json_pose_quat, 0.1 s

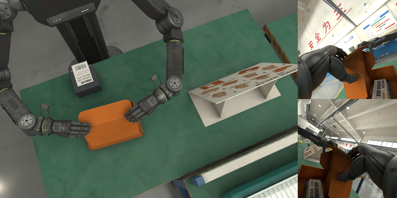R 537 -123 999, 25 76 -60, 45 46 77, 61, tips 12 2 105, 18 76 105, 3 76 105, -10 75 102, -23 76 91. L 565 64 999, 4 -80 -60, -30 57 -77, 60, tips 13 -3 104, 18 -76 105, 3 -75 105, -10 -75 102, -23 -76 91. Base. Camera 809 28 1927, -28 13 -95, 41 91 0
{"right": {"position": [0.537, -0.123, 0.999], "rotation": [0.009, 0.266, 0.855, 0.446], "gripper": 0.061, "thumb": [0.012, 0.002, 0.105], "index": [0.018, 0.076, 0.105], "middle": [0.003, 0.076, 0.105], "ring": [-0.010, 0.075, 0.102], "little": [-0.023, 0.076, 0.091]}, "left": {"position": [0.565, 0.064, 0.999], "rotation": [0.049, 0.146, -0.883, 0.443], "gripper": 0.060, "thumb": [0.013, -0.003, 0.104], "index": [0.018, -0.076, 0.105], "middle": [0.003, -0.075, 0.105], "ring": [-0.010, -0.075, 0.102], "little": [-0.023, -0.076, 0.091]}, "base": [0.000, 0.000, 0.000]}

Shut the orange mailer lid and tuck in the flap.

{"right": {"position": [0.527, -0.121, 0.991], "rotation": [-0.006, 0.224, 0.861, 0.457], "gripper": 0.057, "thumb": [0.013, 0.006, 0.105], "index": [0.018, 0.074, 0.105], "middle": [0.003, 0.075, 0.105], "ring": [-0.010, 0.071, 0.102], "little": [-0.023, 0.073, 0.091]}, "left": {"position": [0.554, 0.066, 0.992], "rotation": [0.069, 0.105, -0.882, 0.454], "gripper": 0.059, "thumb": [0.014, -0.003, 0.105], "index": [0.017, -0.076, 0.105], "middle": [0.003, -0.076, 0.105], "little": [-0.023, -0.077, 0.090]}}
